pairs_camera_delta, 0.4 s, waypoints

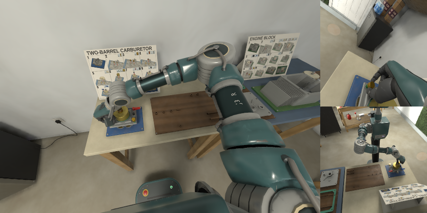R -250 77 529, -2 59 81, -100 -4 0, 8, tips 16 31 125, 15 63 126, 7 45 69, -10 41 62, -21 40 56. Base. Head -10 52. Camera 543, 0 -61 -79

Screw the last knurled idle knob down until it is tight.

position x=+0 y=+0 z=+0 grip=-3 thumb thumb_x=-14 thumb_y=+3 thumb_z=+0 index index_x=+13 index_y=-3 index_z=+0 middle middle_x=+0 middle_y=+0 middle_z=-1 ring ring_x=+0 ring_y=+0 ring_z=-1 little little_x=+0 little_y=+0 little_z=+0 | base forward=+0 left=+0 turn_left=+0.0
